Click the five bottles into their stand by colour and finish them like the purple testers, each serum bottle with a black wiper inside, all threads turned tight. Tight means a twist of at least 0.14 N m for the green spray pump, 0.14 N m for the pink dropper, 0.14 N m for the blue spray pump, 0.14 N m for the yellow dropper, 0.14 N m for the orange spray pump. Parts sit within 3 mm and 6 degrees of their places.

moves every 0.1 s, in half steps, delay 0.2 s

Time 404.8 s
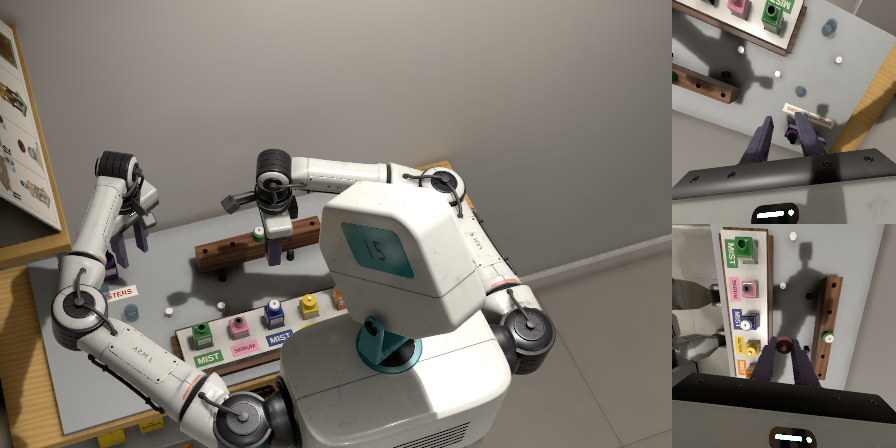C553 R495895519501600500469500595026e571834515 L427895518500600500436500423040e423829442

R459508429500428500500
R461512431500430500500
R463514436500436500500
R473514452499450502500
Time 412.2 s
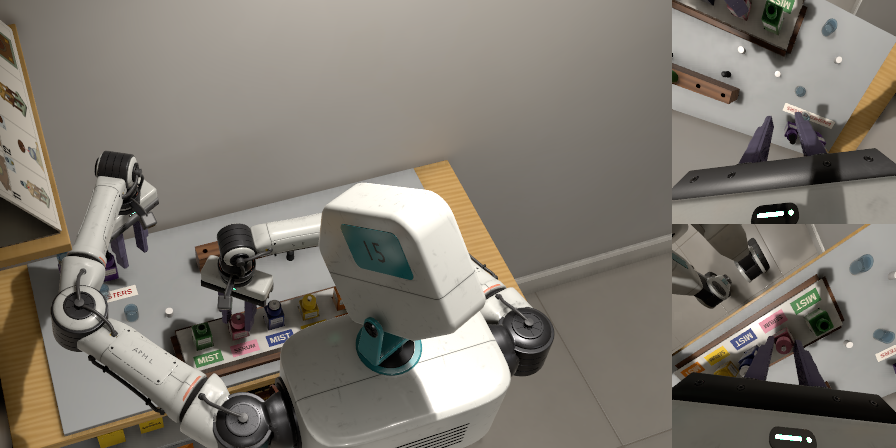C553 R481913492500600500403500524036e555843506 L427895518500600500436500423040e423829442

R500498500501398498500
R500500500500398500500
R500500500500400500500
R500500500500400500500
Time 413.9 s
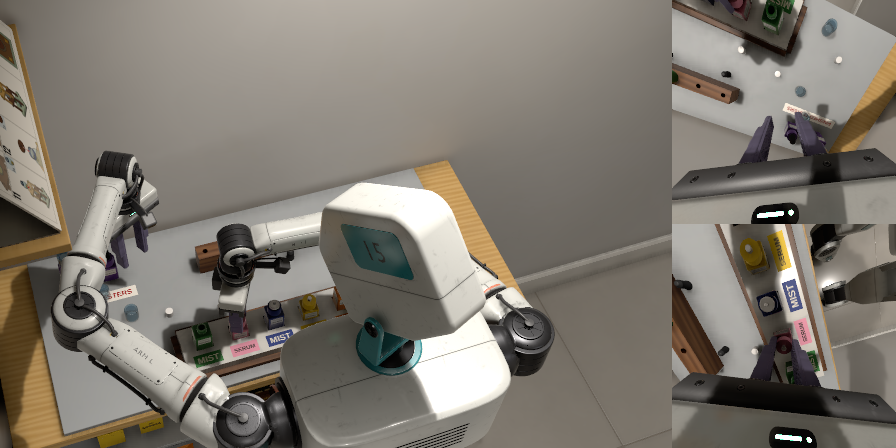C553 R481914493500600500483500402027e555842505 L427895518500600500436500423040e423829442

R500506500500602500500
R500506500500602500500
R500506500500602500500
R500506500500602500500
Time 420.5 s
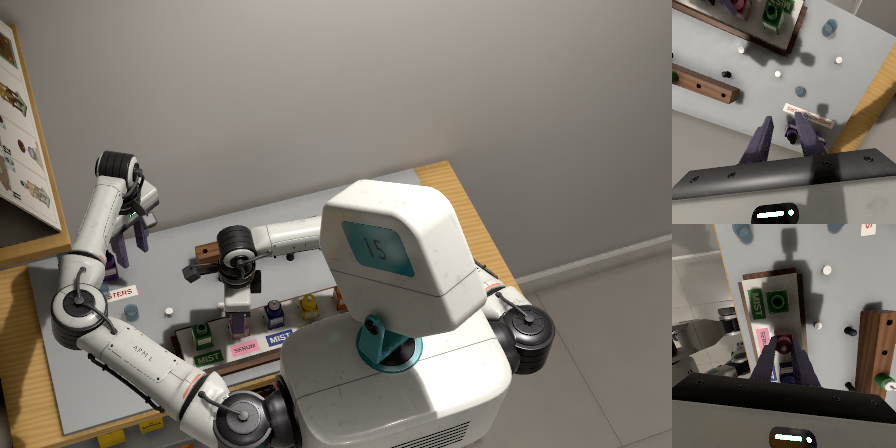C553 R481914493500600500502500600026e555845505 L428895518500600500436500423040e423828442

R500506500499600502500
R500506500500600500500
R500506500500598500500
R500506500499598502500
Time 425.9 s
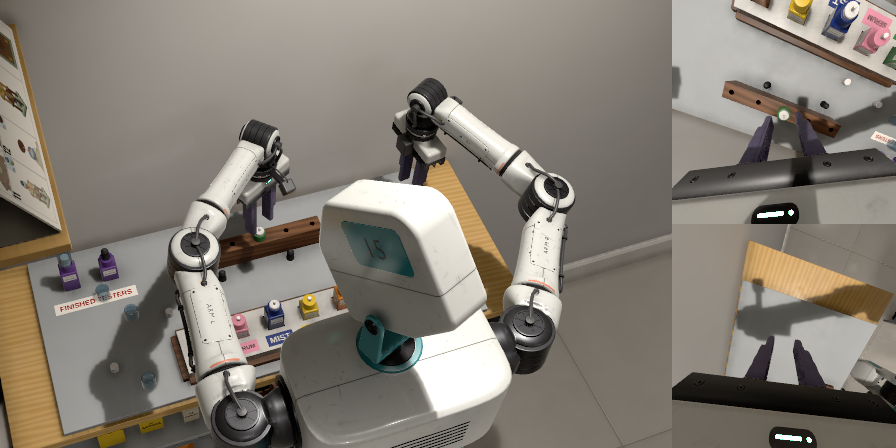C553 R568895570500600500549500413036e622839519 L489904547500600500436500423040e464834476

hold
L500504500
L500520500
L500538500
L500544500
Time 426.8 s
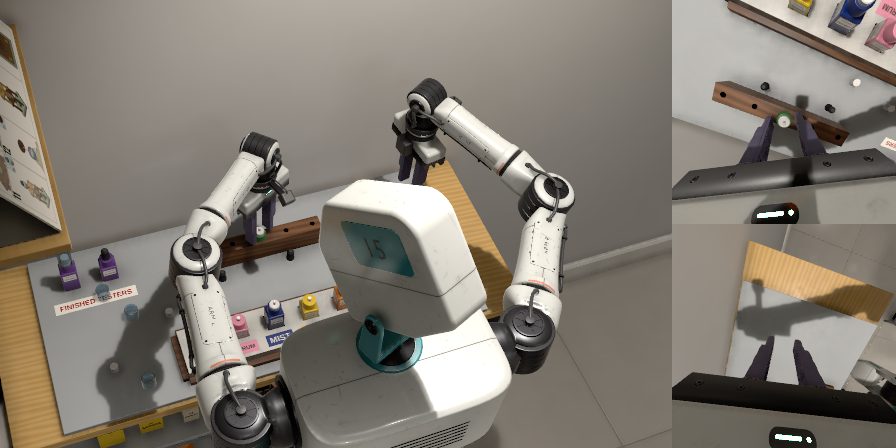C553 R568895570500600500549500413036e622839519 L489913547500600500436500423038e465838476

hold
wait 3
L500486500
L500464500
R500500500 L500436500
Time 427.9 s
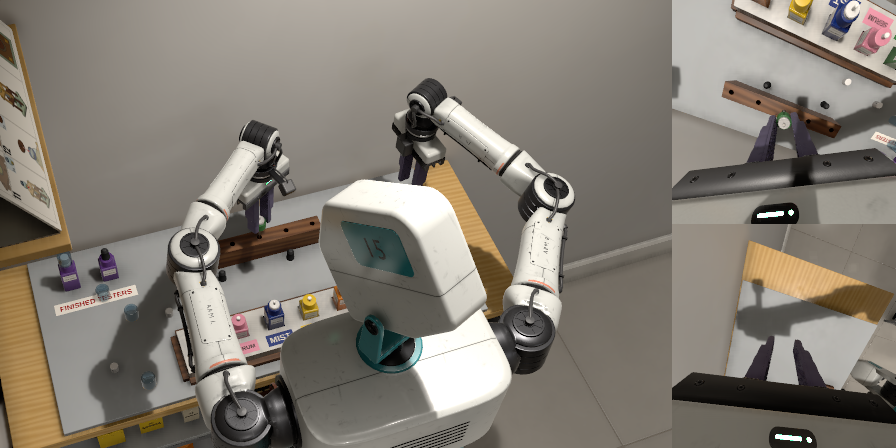C553 R568895570500600500549500413036e622839519 L489902547500600500436500423026e464833476

L474470437498440499500
L468478427498430499500
L469482425498428499500
L469486425498426499500
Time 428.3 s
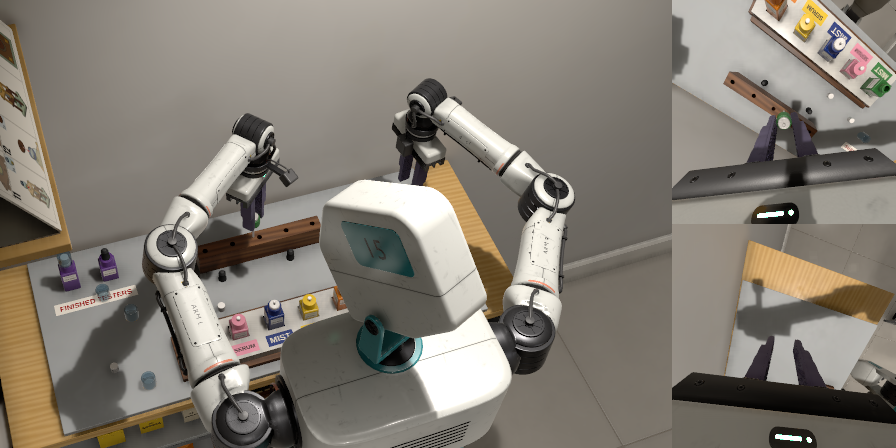C553 R568895570500600500549500413036e622840519 L485892538500600501461500408026e453825470

L469492425498426499500
L469494425498426499500
L469496425498426499500
L468496427498428499500e452484439
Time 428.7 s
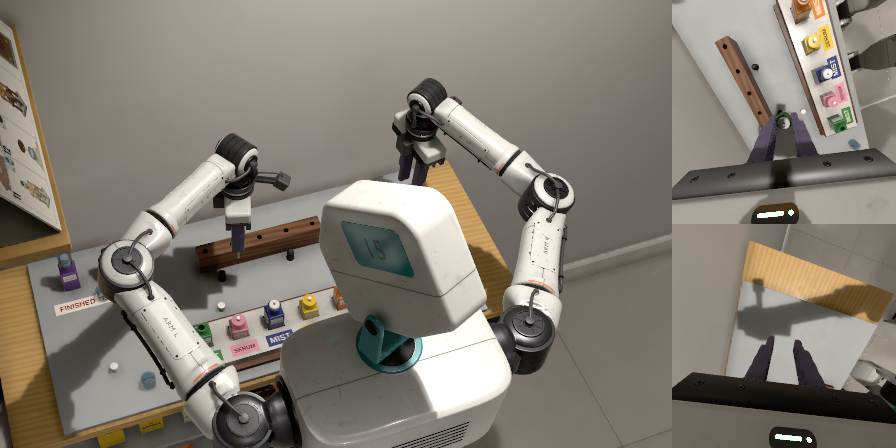C553 R568895570500600500549500413036e622840519 L478889522500600501516501401026e438822459

L468498427498428499500
L469500425498426499500
L468504427498426499500
L472508430498430499500
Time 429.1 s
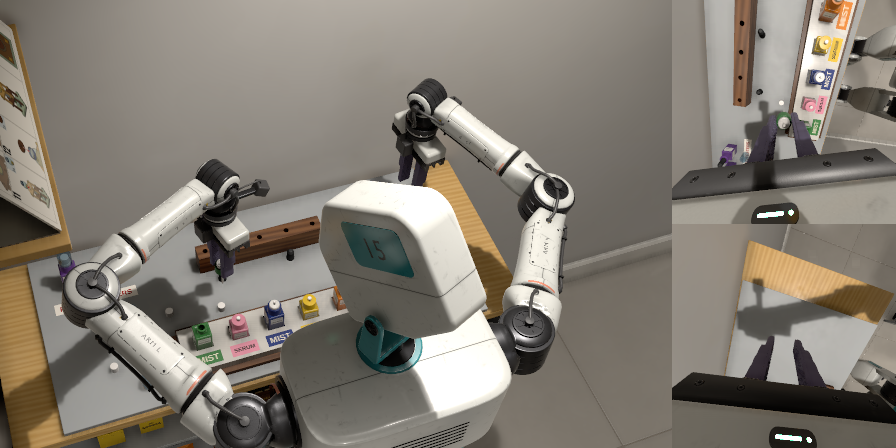C553 R568895570500600500549500413036e622840519 L472888506500600500566500425026e427819445

L474510437498438499500
L481512454500454500500
L488512471497470501500
L494510486497484501500
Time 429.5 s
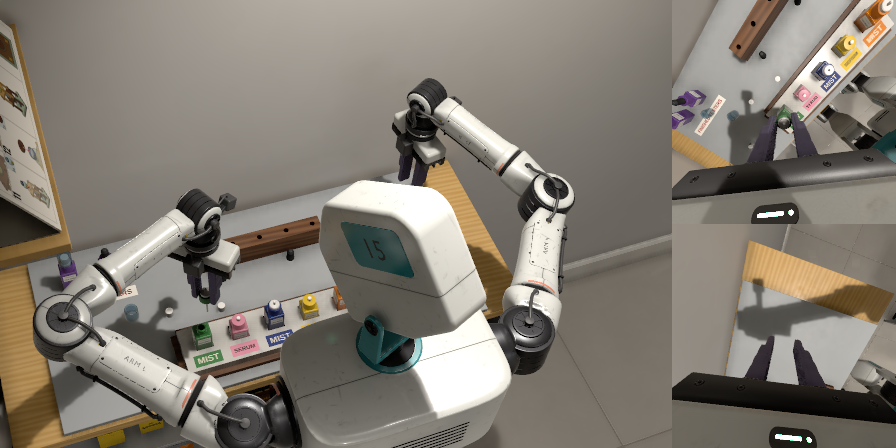C553 R568895570500600500549500413036e622840519 L465889490500600500595500468026e419820431

L498508493500494500500
L499506497500498500500
hold
hold
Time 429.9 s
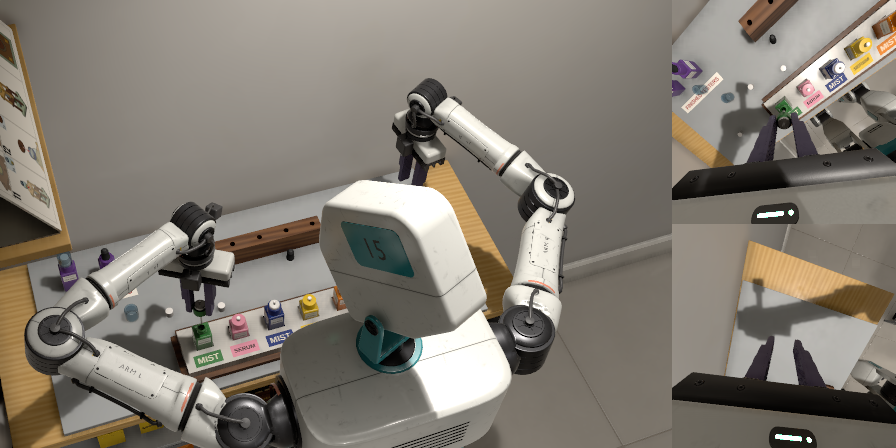C553 R568895570500600500549500413036e622840519 L464892486500600500598500483026e417821427

hold
L499514502
L499532502e499504502
L500546500
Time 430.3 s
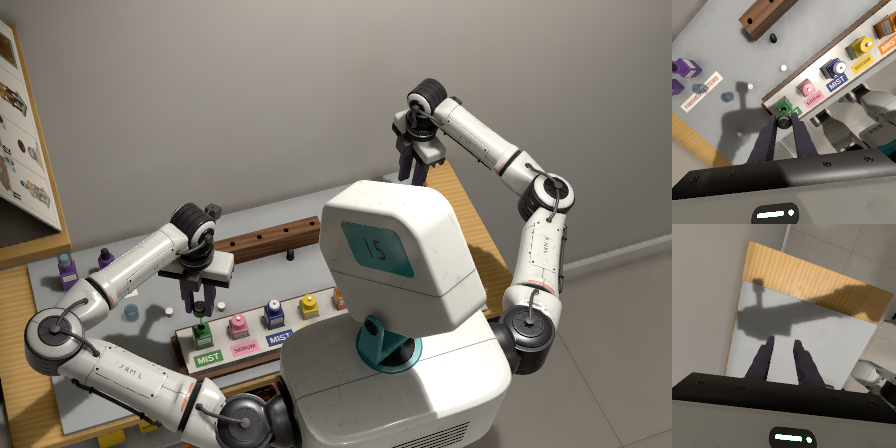C553 R568895570500600500549500413036e622840519 L463892486500600500599500483026e417821427

L500552500
L500550500
L500540500
L500530500
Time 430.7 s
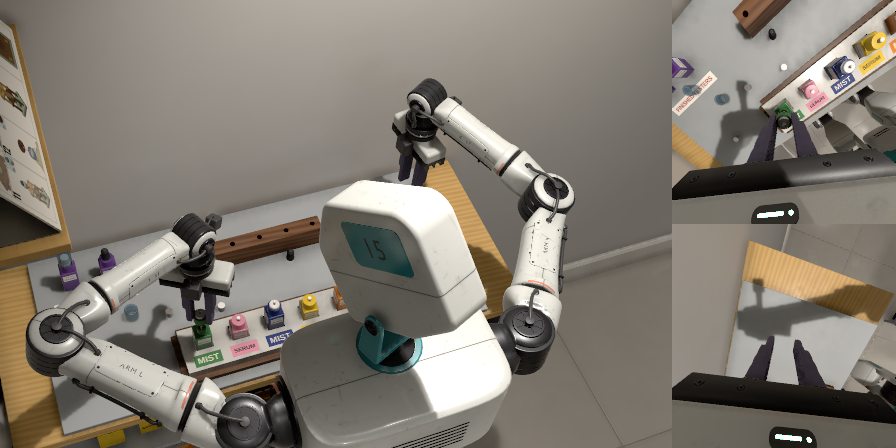C553 R568895570500600500549500413036e622840519 L463901486500600499599500483026e417824428

L500522500
hold
L500502500
hold
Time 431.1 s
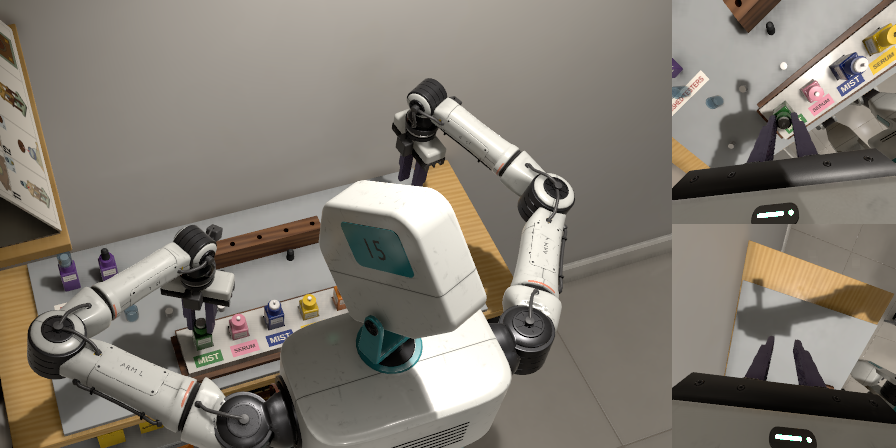C553 R568895570500600500549500413036e622840519 L463908486500600500599500483026e417827429

hold
L500504500500526500500
L500506500500554500500
L500506500500576500500
L500506500500592500500e500500500
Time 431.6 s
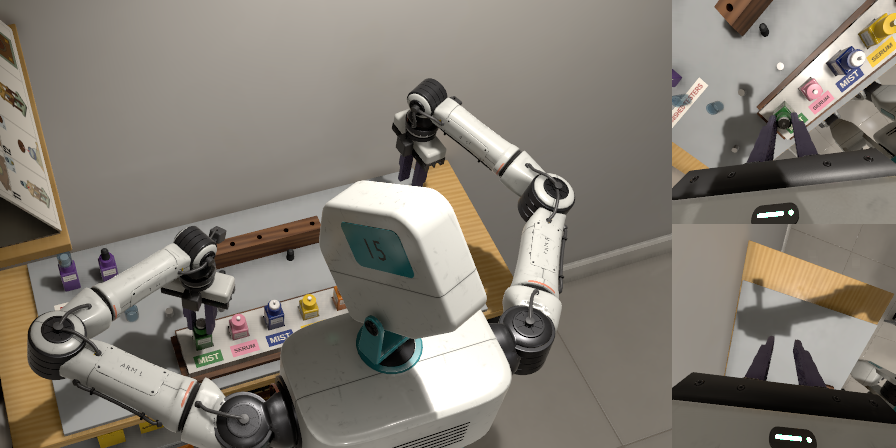C553 R568895570500600500549500413036e622840519 L463908486500600500595500470026e416827429

L500506500500600500500
L500506500500602500500
L500506500500600500500
L500506500500600500500e500500500
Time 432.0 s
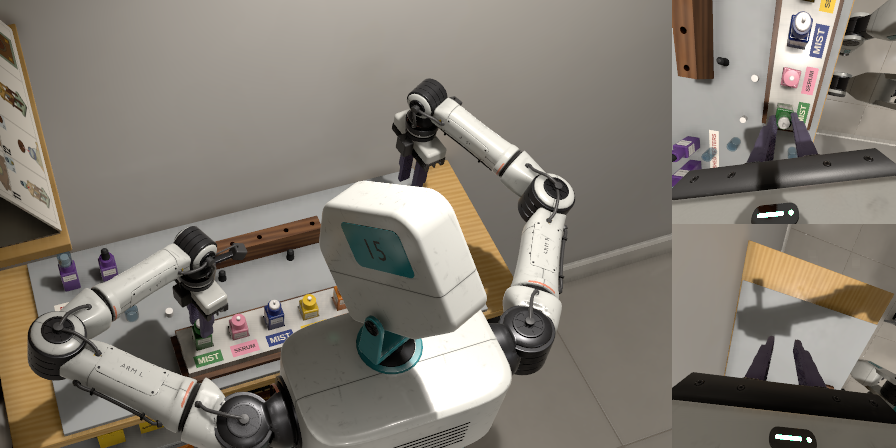C553 R568895569500600500549500413036e622840519 L463909486500600500554500416026e416827429

L500506500500602500500
L500506500500602500500
L500506500500602500500
L500506500500602500500e500500500
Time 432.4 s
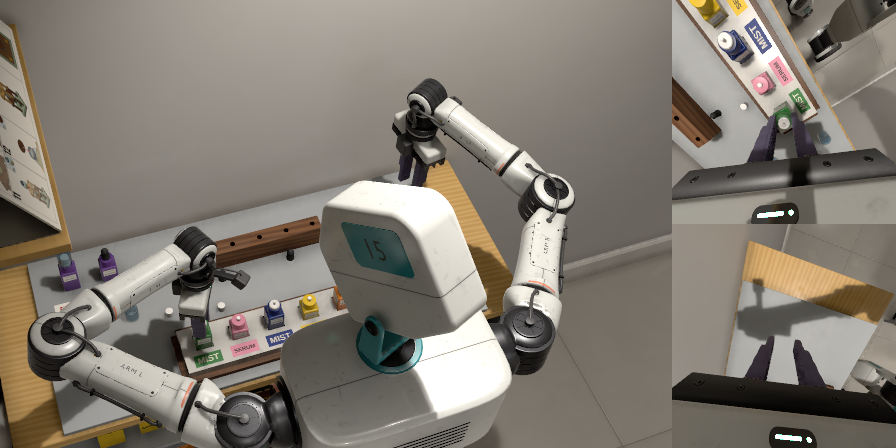C553 R568895570500600500549500413036e622840519 L463909486500600500481500402026e416828429

L500506500500600500500
L500506500500600500500
L500506500500602500500
L500506500500602500500e501500503
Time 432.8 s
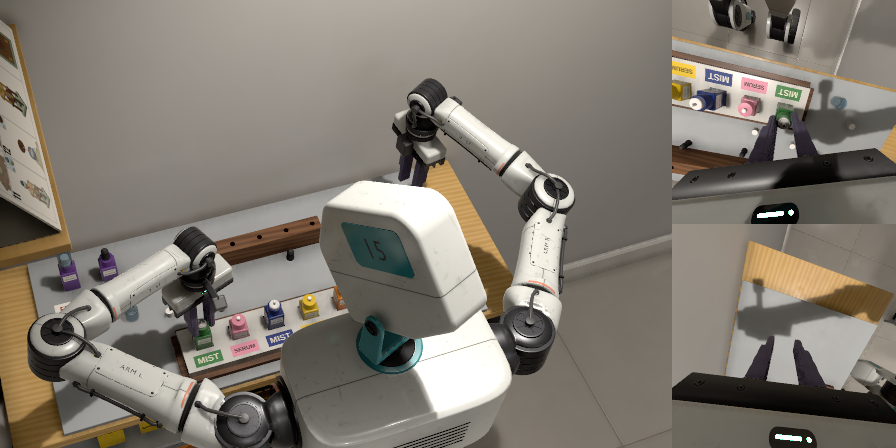C553 R568895570500600500549500413036e622840519 L463909486500600500419500442026e416828429

L500504500500602500500
L500504500500598500510
L500502500500584500509
L500500500500566500500
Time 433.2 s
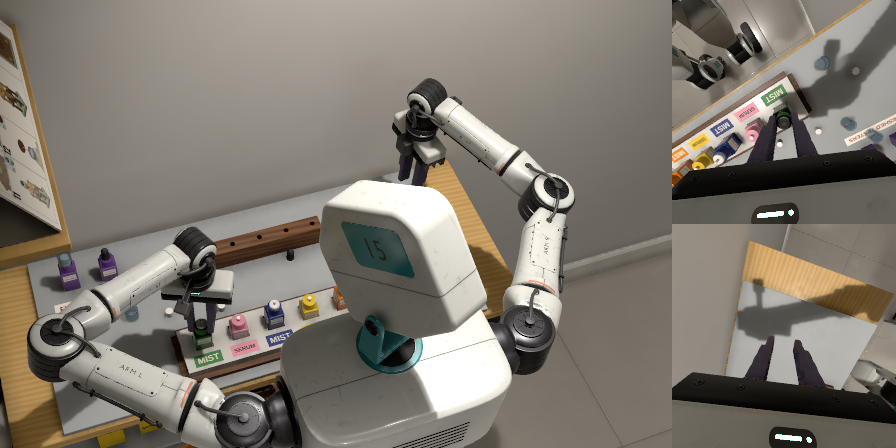C553 R568895570500600500549500413036e622840519 L463909486500600500401500514026e416829429

L500500500500538500500
hold
hold
hold
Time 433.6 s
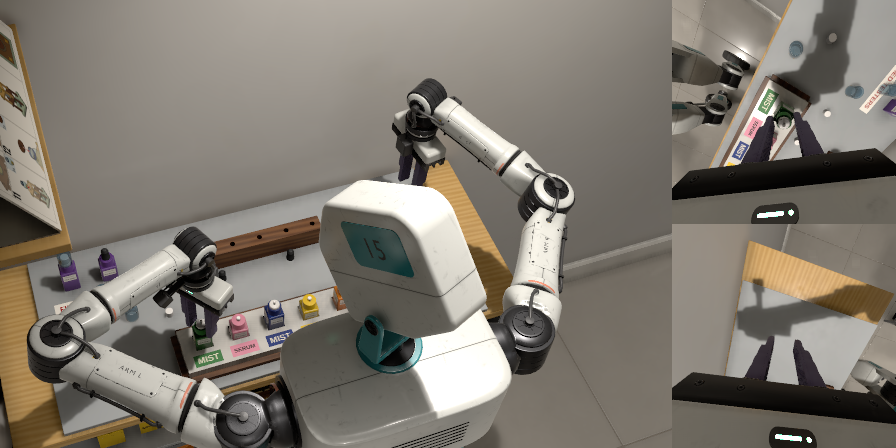C553 R568895570500600500549500413036e622840519 L463909486500600500414500552036e416830429

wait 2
L500500500500474500500e502490501
L500500500500446500500
L500500500500424500500
L500500500500408500500
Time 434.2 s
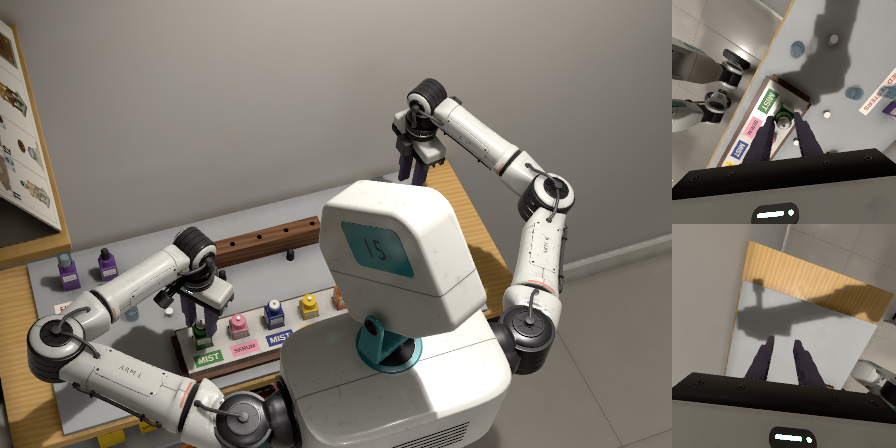C553 R568895570500600500549500413036e622840519 L463909486500600500410500545035e416829429

L500500500500400500500
L500500500500398500500e500496500
L500500500500400500500
L500500500500400500500
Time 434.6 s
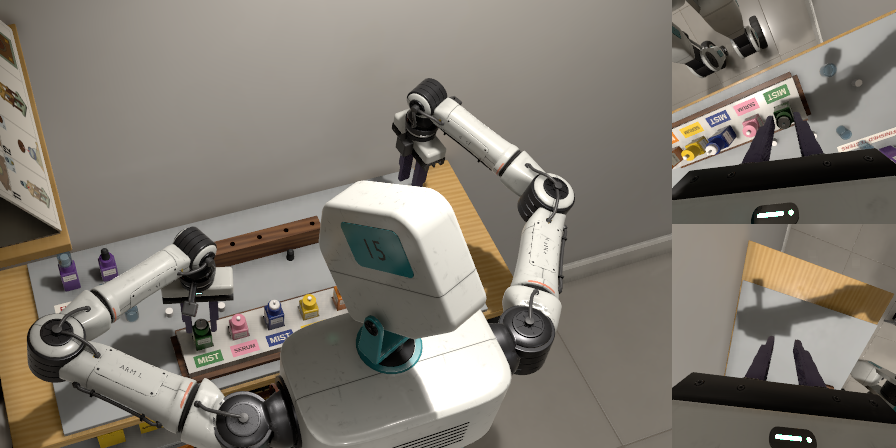C553 R568895570500600500549500413036e622840519 L463909486500600500402500480035e416829429

L500500500500400500500
L500500500500400500500e499494497
L500502500500398500500
L502500501500398500500
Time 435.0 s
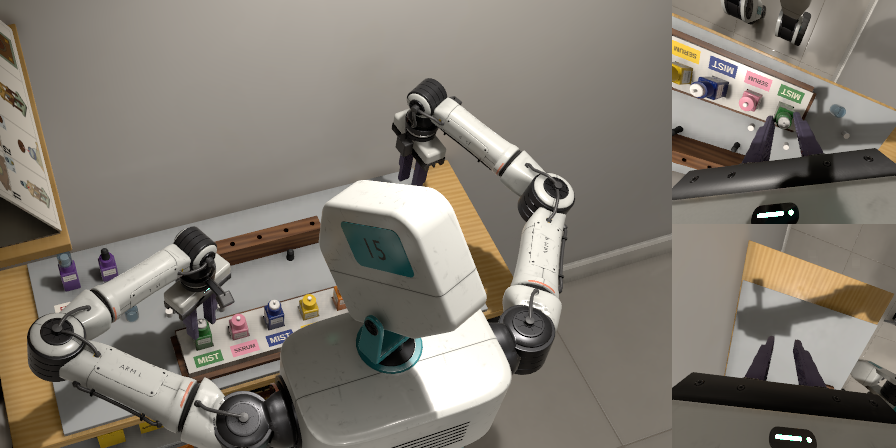C553 R568895570500600500549500413036e622840519 L463909486500600500443500418035e416829429

L500500500500400500500e499496497
L500500500500400500500
L500500500500400500500
L500500500500398500500
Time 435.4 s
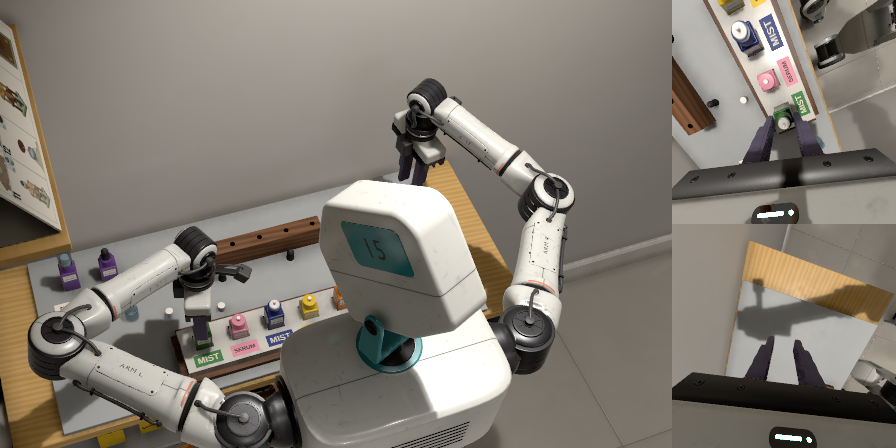C553 R568895570500600500549500413036e622840519 L463909486500600500517500401035e416828429

L500500500502398501500e501494498
L500500500502400501500
L500500500500400500500
L500500500500400500500e500496500
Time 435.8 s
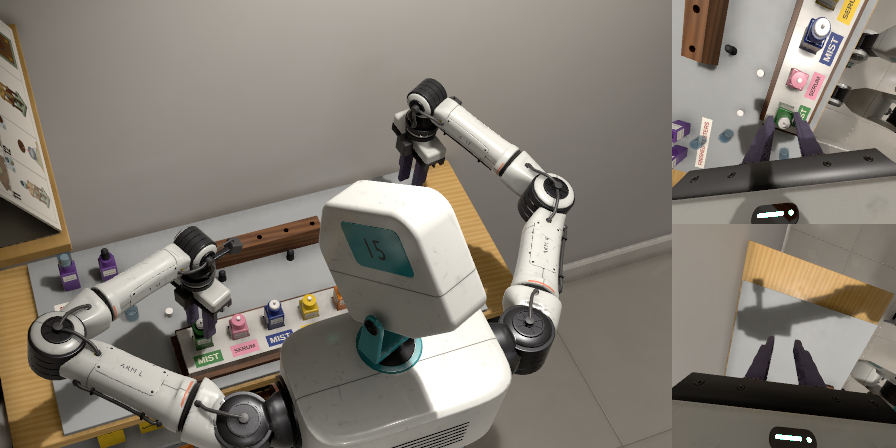C553 R568895570500600500549500413036e622840519 L463909486500600500581500442035e416827429

L500500500500400500500
L500500500500398500500
L500500500500398500500e500496500
L500500500500400500500
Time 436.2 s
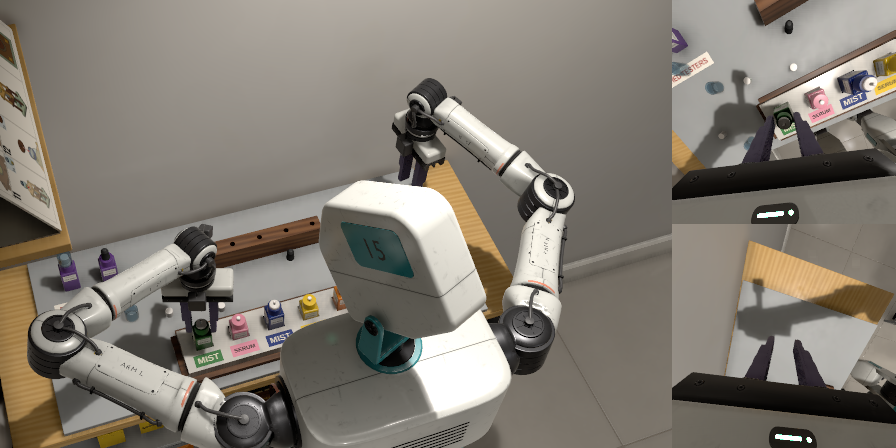C553 R568895570500600500549500413036e622840519 L463909486500600500599500514035e417827429

L500500500500400500500
L500500500500400500500e499496497
L500500500500398500500
L500500500500398500500
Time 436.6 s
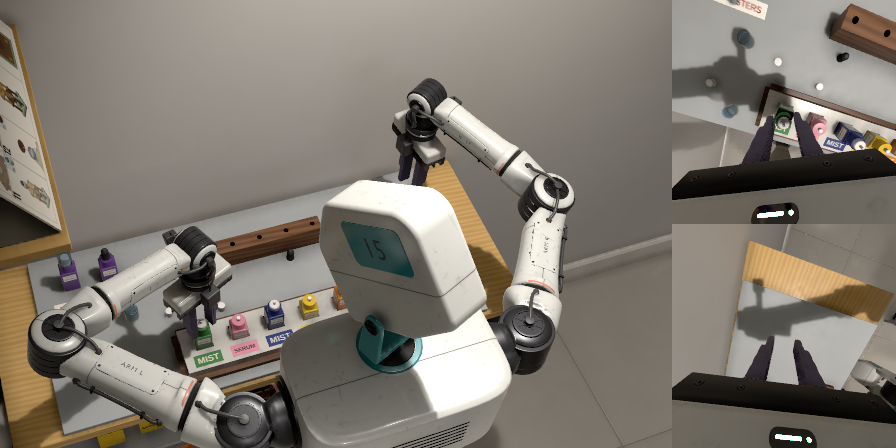C553 R568895570500600500549500413036e622840519 L463909486500600500561500579035e417827429

L500500500500400500500e502494501
L500500500500402500481
L500500500500416500500
L500500500500436500500
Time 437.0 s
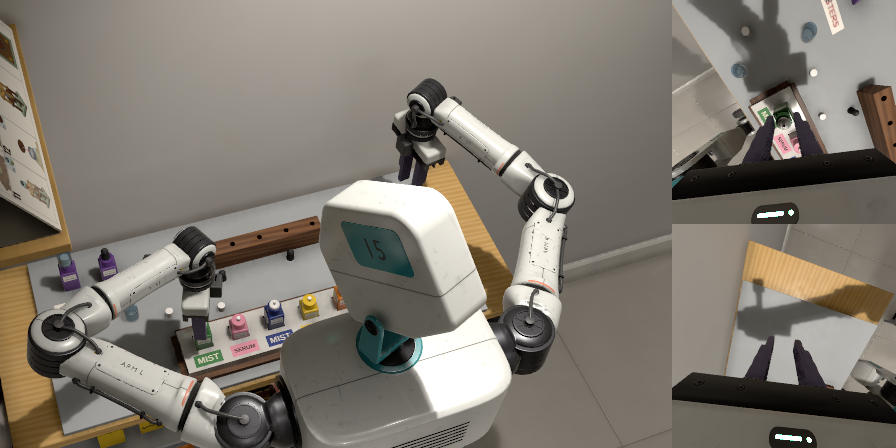C553 R568895570500600500549500413036e622840519 L463909486500600500489500599035e417826429

L500500500500464500500
hold
hold
hold
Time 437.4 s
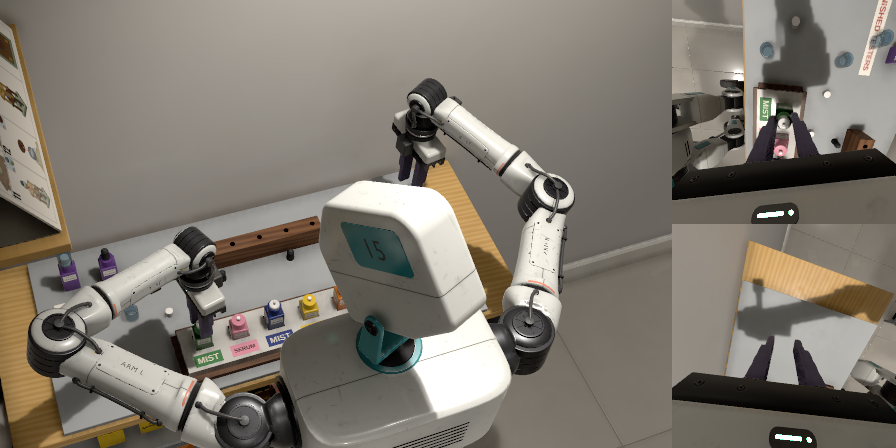C553 R568895570500600500549500413036e622840519 L463909486500600500443500582027e417825429

hold
L500502500500526500500
L500504500500554500500
L500506500500578500500e501498503
L500506500500594500500
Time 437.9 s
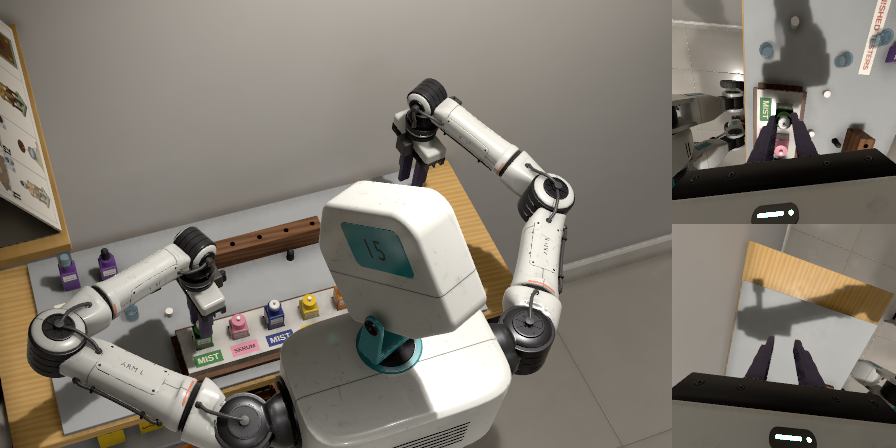C553 R568895570500600500549500413036e622840519 L463909486500600500450500586026e417826429

L500506500500600500500
L500506500500602500500
L500506500500602500500
L500506500500602500500e501500503
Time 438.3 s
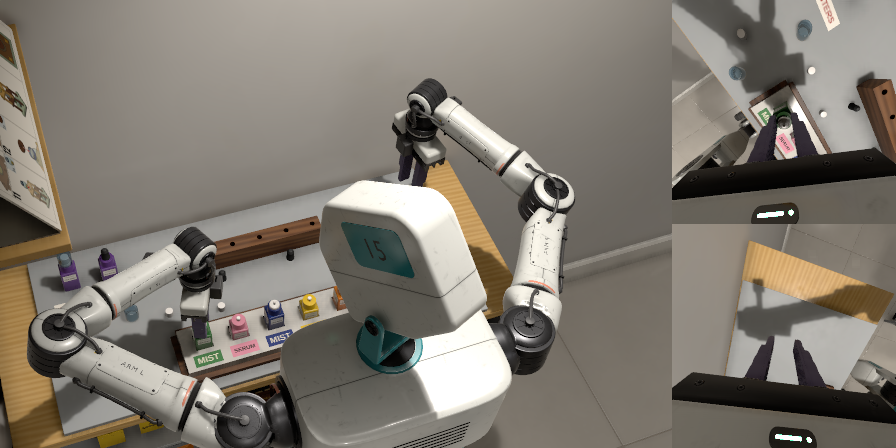C553 R568895570500600500549500413036e622840519 L463909486500600500513500599026e417826429

L499506502500602500500
L499506502500602500500
L499506502500602500500
L499506502500602500500e501500503
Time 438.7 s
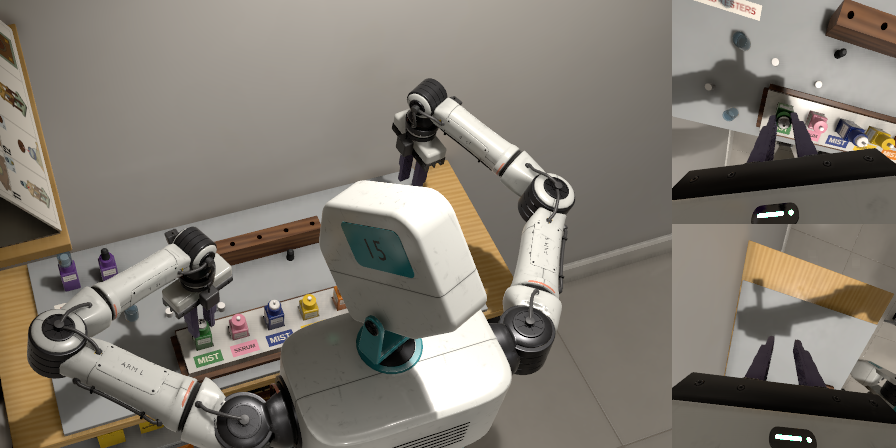C553 R568895569500600500549500413036e622840519 L463909486500600500579500562026e417826429

L499506502500602500500
L499506502500602500500
L499506502500600500500
L499506502500600500500e501500503
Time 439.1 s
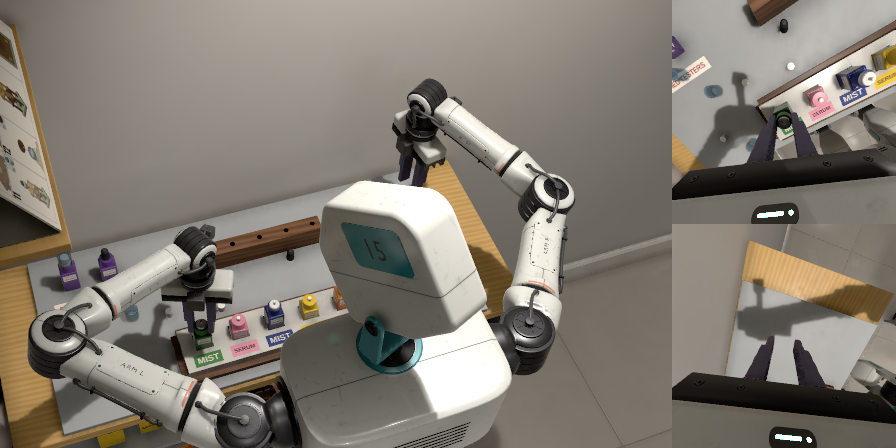C553 R568895569500600500549500413036e622840519 L463909486500600500599500489026e417827429

L500506500500602500500
L500506500500602500500
L500506500501602498500
L500506500500602500500e501500503
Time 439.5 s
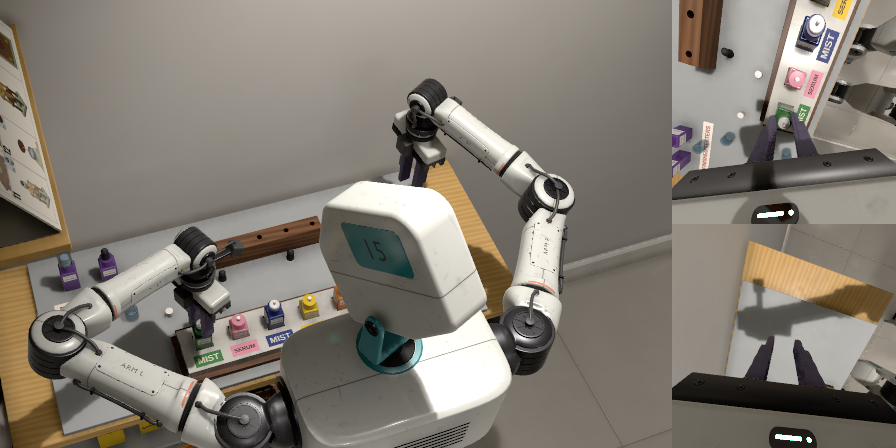C553 R568895569500600500549500413036e622840519 L463909486500600500564500423026e417827429

L500506500500602500500
L500506500500602500500
L500506500500602500500
L500506500500602500500e500500500
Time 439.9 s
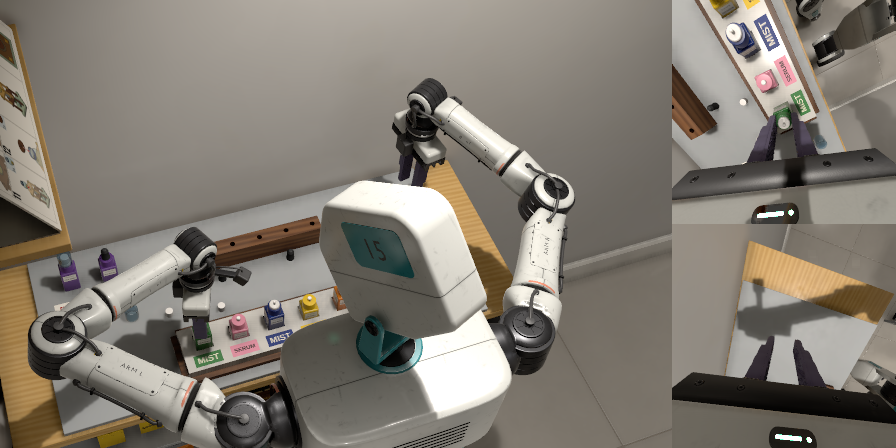C553 R568895570500600500549500413036e622840519 L463909486500600500493500400026e416828429

L500506500500602500500
L500506500500602500500
L500506500500602500500
L500506500500602500500e501500503
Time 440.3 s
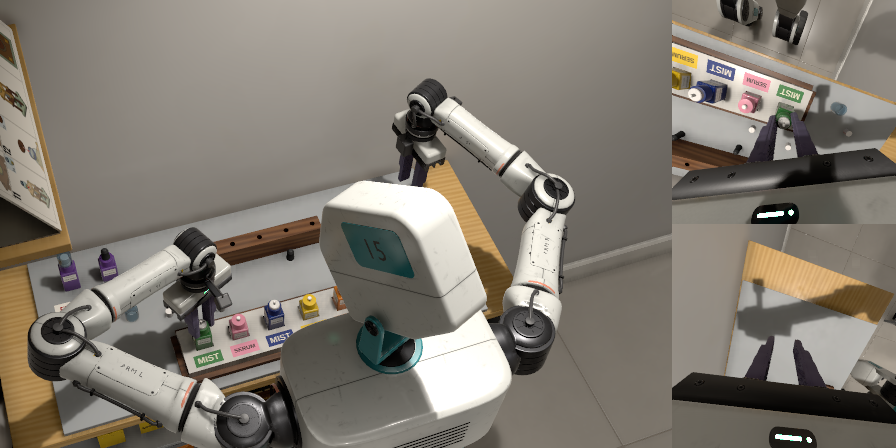C553 R568895570500600500549500413036e622840519 L463909486500600500425500433026e416828429

L500506500500602500500
L500504500500600500510
L500502500500586500509
L500502500500566500500
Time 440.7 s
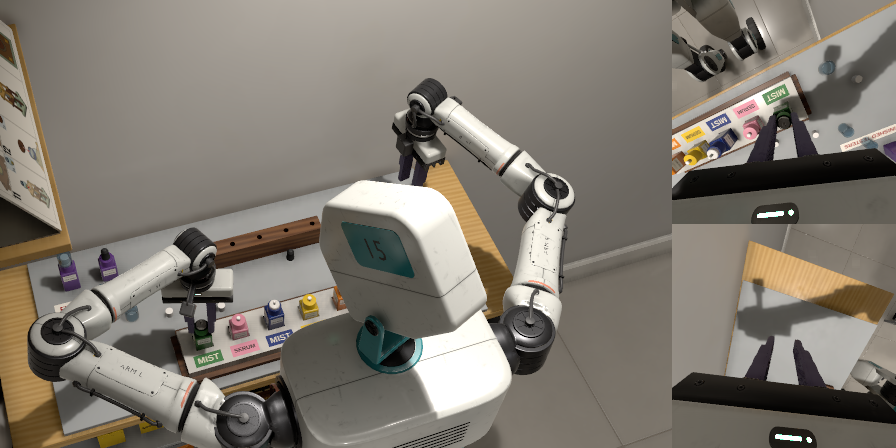C553 R568895570500600500549500413036e622840519 L463909486500600500400500504026e416829429

L500500500500536500500
L500500500500512500500
hold
hold
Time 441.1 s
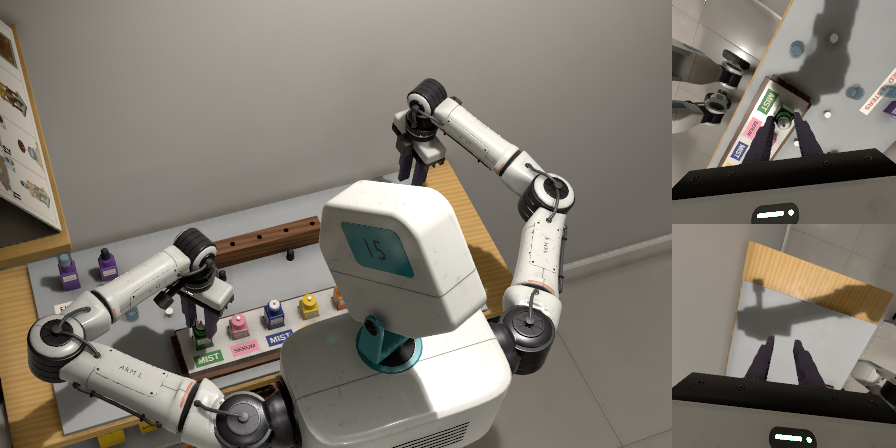C553 R568895570500600500549500413036e622840519 L463910486500600500414500551035e416830429

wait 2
L500500500500474500500e503492503
L500500500500446500500
L500500500500424500500
L500500500500408500500
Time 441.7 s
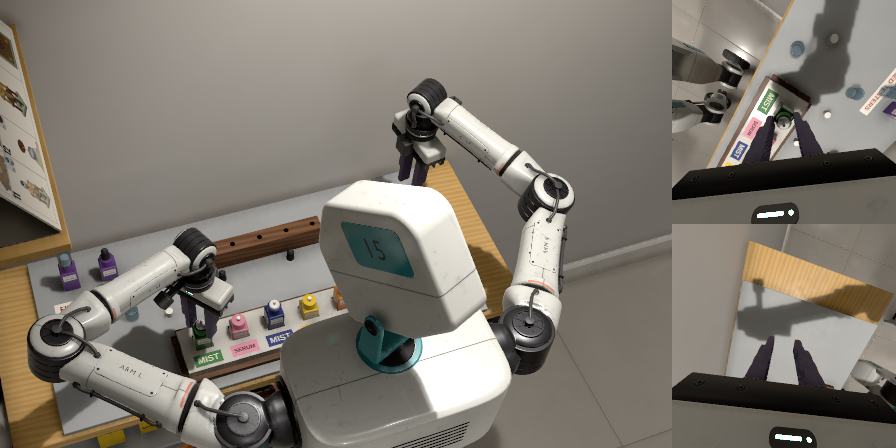C553 R568895570500600500549500413036e622840519 L463910486500600500411500545035e416829429

L500500500500402500500
L500500500500400500500e500496500
L500500500500400500500
L502500501500400500500
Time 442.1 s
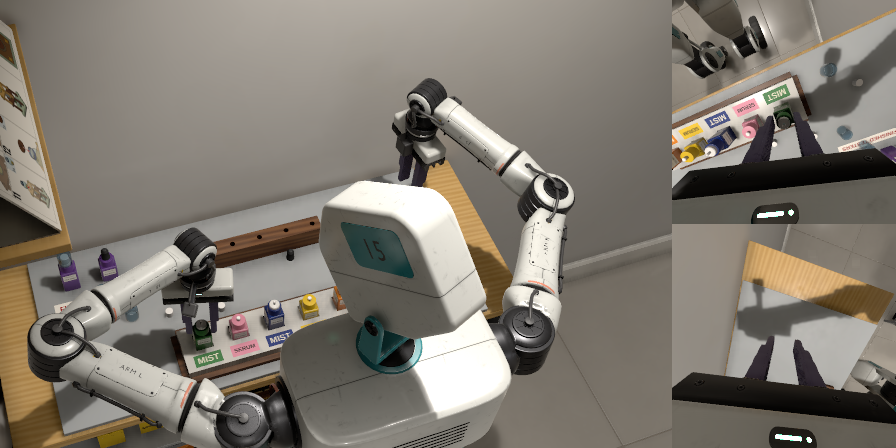C553 R568895570500600500549500413036e622840519 L463909486500600500402500481035e416829429

L500500500500400500500e500496500
L499500502500400500500
L500500500500400500500
L500500500500400500500e499498497
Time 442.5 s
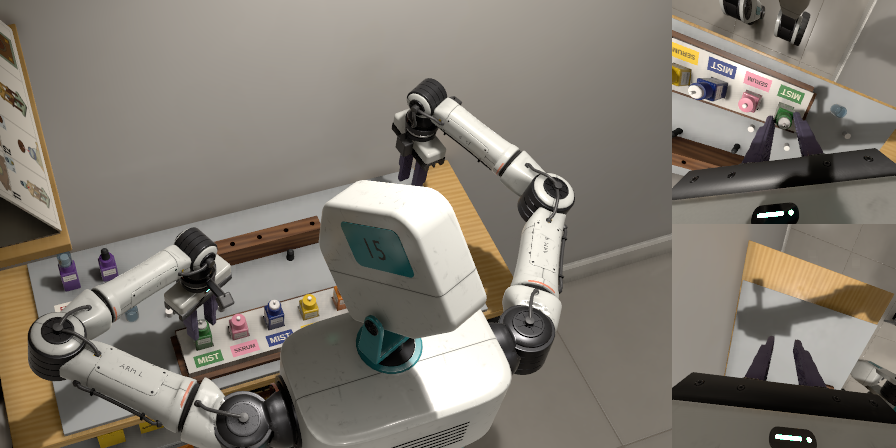C553 R568895570500600500549500413036e622840519 L463910486500600500442500418035e416828429

L500500500500400500500
L500500500500402500500
L500500500500402500500e499496497
L500500500502400501500
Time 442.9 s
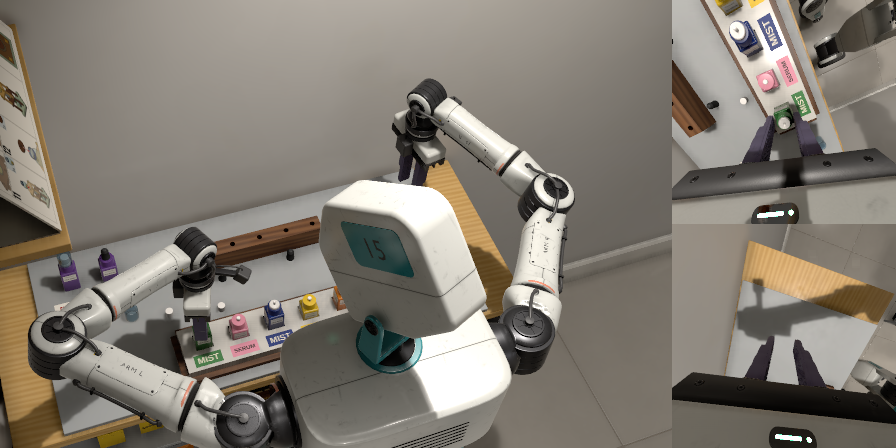C553 R568895570500600500549500413036e622840519 L463909486500600500515500401035e416828429

L500500500500400500500
L500500500500400500500e499496497
L500500500500400500500
L500500500500404500481
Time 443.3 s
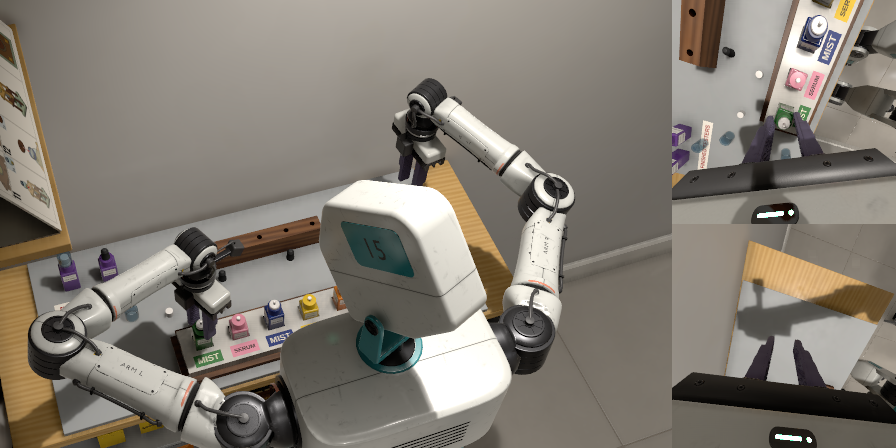C553 R568895570500600500549500413036e622840519 L463909486500600500579500439035e416828429

L500500500500416500500e502492501
L500500500500436500500
L500500500500466500500
L500500500500488500500
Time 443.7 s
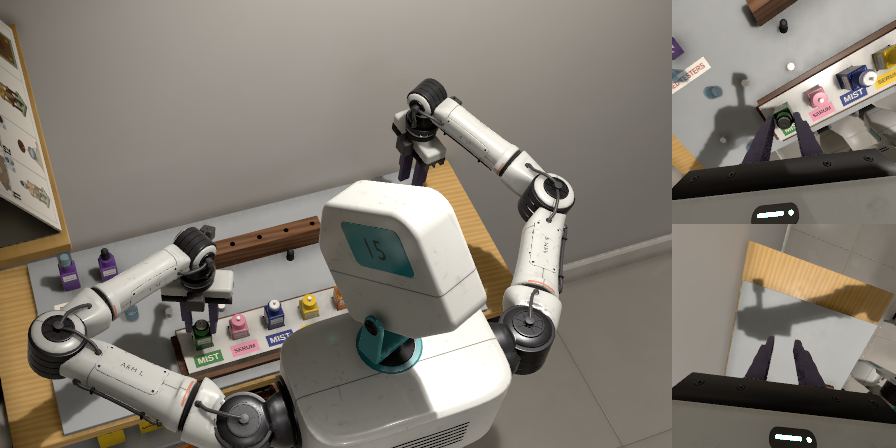C553 R568895570500600500549500413036e622840519 L463910486500600500600500505035e417827429

hold
hold
hold
hold
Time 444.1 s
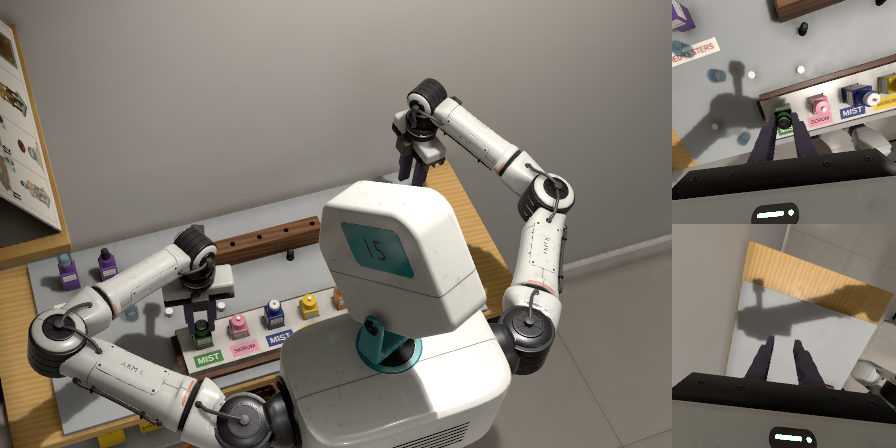C553 R568895570500600500549500413036e622840519 L463909486500600500598500521026e417826429

L500502500500526500500
L500504500500554500500
L500506500500576500500
L500506500500590500500
L500508500500598500500e501502503
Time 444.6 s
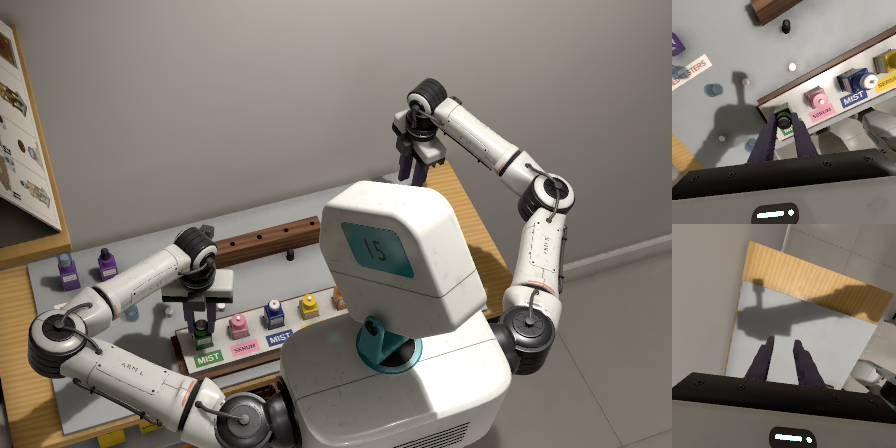C553 R568895570500600500549500413036e622840519 L463909486500600500600500494026e417827429

L500508500500600500500
L500508500500600500500
L498508499500600500500
L498508499500600500500e500500500
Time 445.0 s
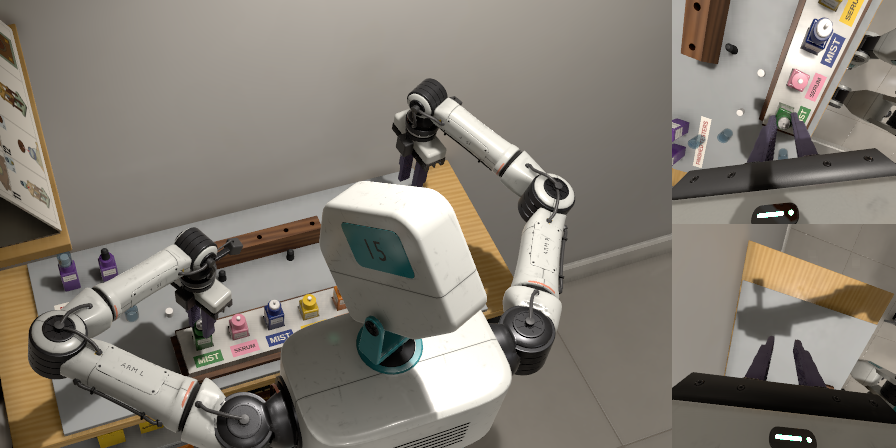C553 R568895569500600500549500413036e622840519 L463910486500600500570500429026e417827429

L498508499500600500500e500498500
L499508502500600500500e498504499
L499508502500600500500e501502503
L497508501500600500500
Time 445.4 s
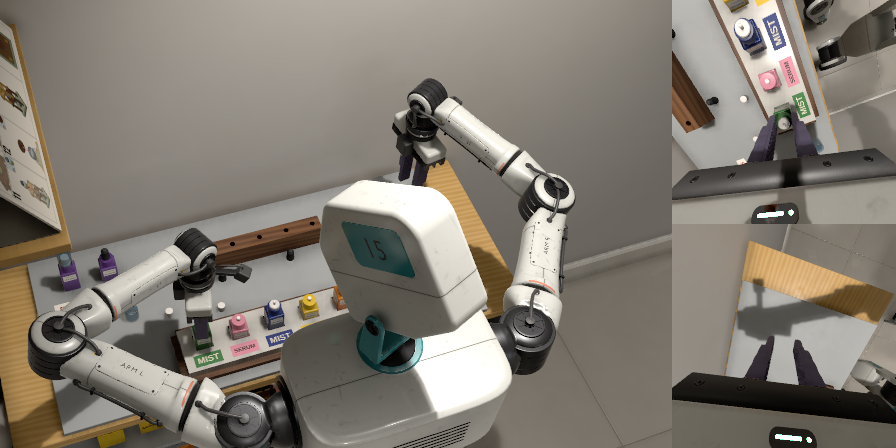C553 R568895570500600500549500413036e622840519 L463910486500600500502500400026e416827429

L497508501500600500500
L499508502500598500500
L499508502500598500500
L499508502500600500500e501498503
